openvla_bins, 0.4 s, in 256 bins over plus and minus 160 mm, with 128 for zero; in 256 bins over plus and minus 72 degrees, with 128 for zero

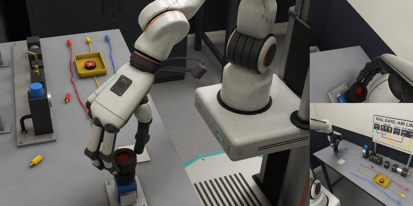R -65 112 968, 0 81 59, -72 40 -56, 58, tips 22 27 177, 34 106 178, 9 106 178, -14 57 93, -30 56 84. Camera 786, 0 -81 -59

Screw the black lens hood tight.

127 128 128 128 102 109 109 128 128 128 128 128 128 128 128 128 128 128 128 128 128 128
